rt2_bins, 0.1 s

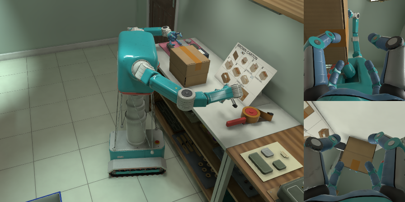R 537 -310 130, 0 76 -65, -93 24 28, 67, tips 0 -40 123, 40 0 123, 0 40 123, -40 0 123. L 343 289 212, 31 -95 5, 66 25 70, 66, tips 0 40 123, 40 0 123, 0 -39 123, -39 0 123. Base. Camera -42 -1612 1112, 8 78 -61, 100 -9 2

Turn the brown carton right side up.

0 123 140 129 138 115 145 119 128 128 128 128 128 128 128 128 128 128 128 128 128 127 124 128 128 128 121 128 128 128 128 128 128 128 128 128 128 128 128 128 128 128
